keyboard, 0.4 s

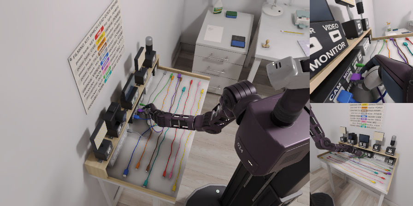R -74 1224 918, -77 60 21, 31 5 95, 7, tips 12 25 104, 13 51 106, 6 37 53, -8 34 48, -17 32 46. Base. Camera 2048, 0 78 62, 100 0 0

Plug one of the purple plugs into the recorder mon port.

> a2 w1 e1 x7
